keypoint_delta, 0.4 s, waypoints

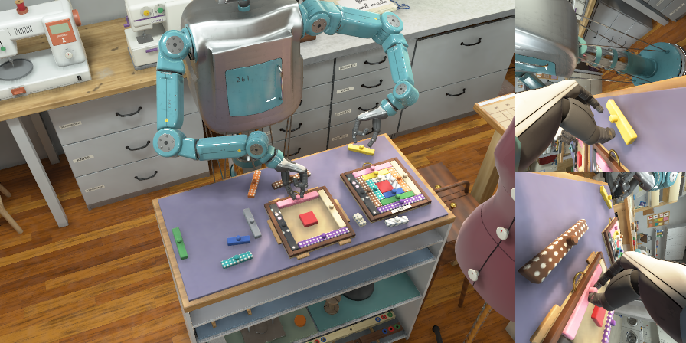R 92 1248 1111, 16 84 -52, 96 0 29, 4, tips 16 32 124, 16 58 126, 7 44 65. L 335 1239 1350, -20 85 -49, 93 0 -38, 22, tips 15 -21 125, 15 -73 125, 7 -43 74. Base. Camera 1293, -2 71 70, 100 3 0

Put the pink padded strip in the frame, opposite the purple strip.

R500502500496500499504500501t499497500i500502500m500500500 L500500500504500499496500502t500500499i500501500m500500500 B500500500
